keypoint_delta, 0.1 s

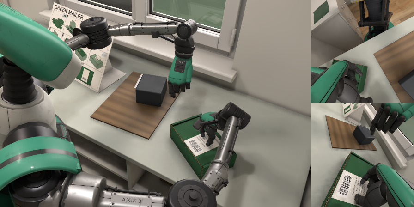R 181 748 670, 0 100 -2, -29 2 96, 16, tips 15 25 124, 15 69 125, 6 44 74, -10 40 66, -21 39 60. L 85 646 829, 13 91 39, 29 -42 86, 40, tips 15 -9 125, 15 -84 126, 6 -43 74, -10 -40 66, -22 -39 59. Base. Camera 1618, 1 66 75, 100 -1 0

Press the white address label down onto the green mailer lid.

R499509499502501496499501505t500499500i500501500m500500500r500499499l500500499 L500499500t500500500i500500500m500500500r500500499l500501500 B500500500
